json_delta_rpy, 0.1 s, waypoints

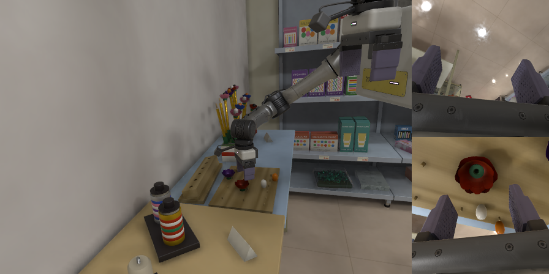R 525 -73 82, 0 1 -100, 19 -98 -1, 70. L 342 328 466, 0 0 -100, 0 -100 0, 94. Base. Camera 644 832 525, 2 -95 -30, -100 1 -9

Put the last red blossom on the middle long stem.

{"right": {"position": {"x": 3.9, "y": 3.1, "z": -13.0}, "rotation": {"roll": -0.4, "pitch": -0.1, "yaw": -0.8}}, "left": {"position": {"x": -0.1, "y": -0.4, "z": -0.2}, "rotation": {"roll": -0.1, "pitch": 0.0, "yaw": 0.0}}, "base": {"forward": 0.2, "left": 0.0, "turn_left": 0.0}}
